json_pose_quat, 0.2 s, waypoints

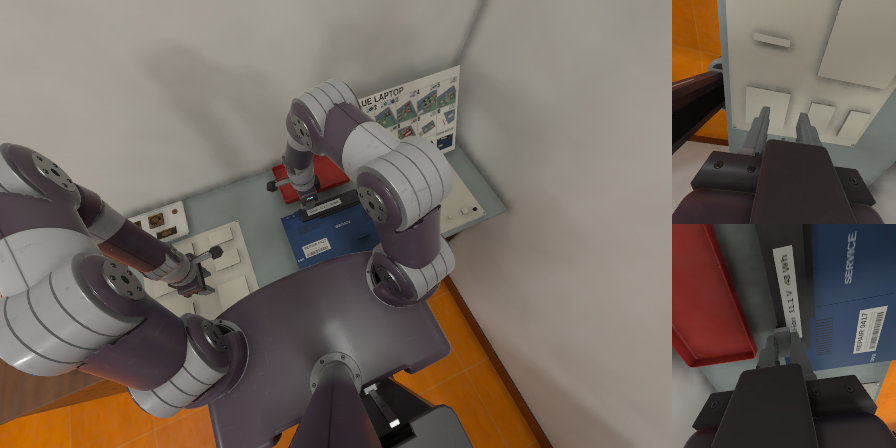R 414 -105 95, -1 -1 -100, -100 0 1, 20. L 283 252 102, 0 0 -100, 100 0 0, 40. Base. Camera -3 -23 863, 37 -16 -91, -40 -92 0
{"right": {"position": [0.414, -0.105, 0.095], "rotation": [0.006, 0.709, -0.705, 0.002], "gripper": 0.020}, "left": {"position": [0.283, 0.252, 0.102], "rotation": [0.002, -0.708, -0.706, 0.001], "gripper": 0.040}, "base": [0.000, 0.000, 0.000]}

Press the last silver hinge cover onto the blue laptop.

{"right": {"position": [0.416, -0.052, 0.083], "rotation": [-0.001, 0.706, -0.709, -0.002], "gripper": 0.015}, "left": {"position": [0.284, 0.251, 0.102], "rotation": [-0.005, -0.707, -0.707, -0.001]}}
